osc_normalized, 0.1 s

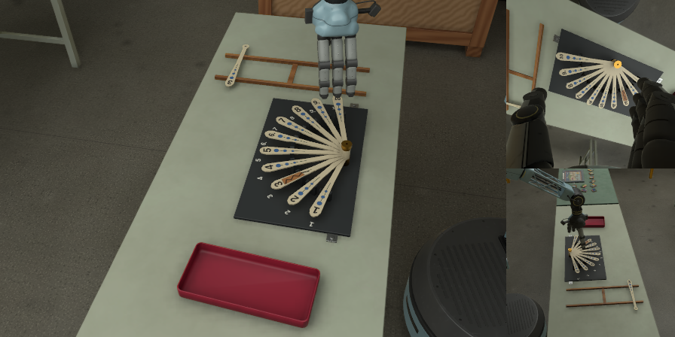R 621 -141 239, 0 0 -100, 0 100 0, 152, tips 0 -92 176, 30 90 178, 0 90 178, -30 90 178. Camera 867 937 1008, -3 -70 -71, -100 8 -4

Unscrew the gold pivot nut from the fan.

[-0.006, 0.000, 0.000, 0.000, 0.000, 0.000, -1.00, 0.000, 0.000, 0.000, 0.000, 0.000, 0.000, 0.000, 0.000, 0.000, 0.000, 0.000, 0.000]
